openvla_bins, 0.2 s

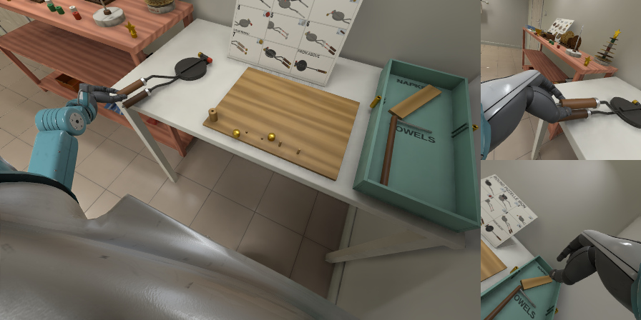R 457 -155 352, 12 2 99, 20 -98 0, 12, tips 15 28 124, 15 67 126, 6 44 74. L -389 -211 647, 52 -29 81, 78 54 -31, 6, tips 16 -33 124, 16 -63 125, 6 -45 63. Base. Head 26 59. Camera 514, 0 -51 -86

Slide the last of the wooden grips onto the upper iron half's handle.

128 128 128 128 128 128 33 128 128 128 128 128 128 128 128 128 128 128 128 128 128 128 0 126 149 137 124 103 141 128 128 128 128 128 128 128 128
